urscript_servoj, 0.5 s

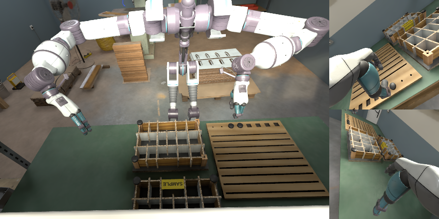R joints 98 86 -82 92 117 -60 -51, 623 -575 187, 0 0 -100, 66 75 0, 119, tips 21 -14 152, 30 130 154, 6 130 155. L joints 100 69 -95 139 37 -69 76, 553 211 135, 5 -1 -100, -100 8 -5, 23, tips 24 -28 133, 25 -89 135, 8 -54 93. Torso joints 497. Base. Camera 1139 -123 772, -70 -4 -71, 1 100 -6
servoj([1.7128, 1.5006, -1.4330, 1.6064, 2.0405, -1.0401, -0.8968]) # right
rq_move(0) # right
set_thumb([0.021, -0.014, 0.152]) # right
set_index([0.030, 0.130, 0.154]) # right
set_middle([0.006, 0.130, 0.155]) # right
servoj([1.7418, 1.2029, -1.6605, 2.4243, 0.6470, -1.2119, 1.3340]) # left
rq_move(205) # left
set_thumb([0.024, -0.028, 0.133]) # left
set_index([0.025, -0.089, 0.135]) # left
set_middle([0.008, -0.054, 0.093]) # left
set_torso([0.497])
set_base([0.000, 0.000, 0.0000])

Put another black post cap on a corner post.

servoj([1.7159, 1.5034, -1.4305, 1.6117, 2.0372, -1.0419, -0.8924]) # right
servoj([1.6316, 1.1920, -1.7423, 2.3637, 0.4484, -1.1688, 1.4514]) # left
set_thumb([0.024, -0.028, 0.134]) # left
set_middle([0.009, -0.054, 0.093]) # left
set_torso([0.496])
set_base([0.000, 0.000, -0.0002])
